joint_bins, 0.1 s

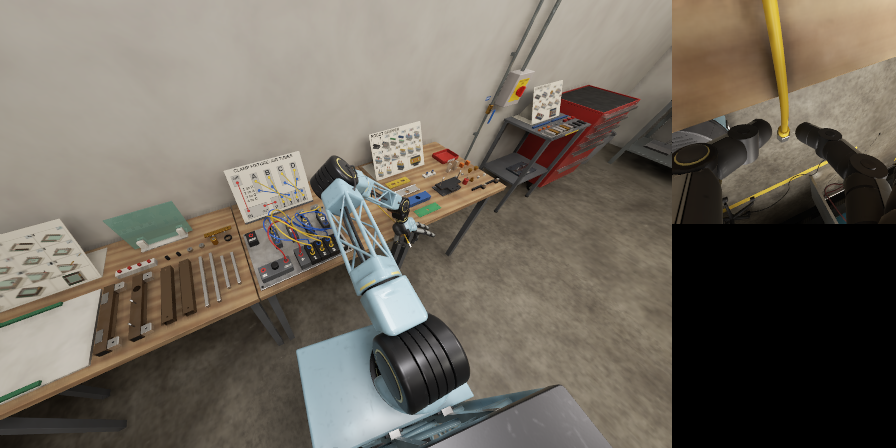R joints -6 79 -49 94 51 34 36, 607 -414 844, -20 -33 -92, -5 -94 35, 23, tips 0 -25 176, 30 125 157, 0 22 178, -30 124 157. Torso joints 687. Base. Head -17 49. Camera 15 180 1836, 63 -20 -75, -30 -96 0

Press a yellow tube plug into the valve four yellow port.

128 128 128 128 128 128 128 31 128 130 128 128 128 128 128 126 128 128 128 128 128 128 128 128 128 128
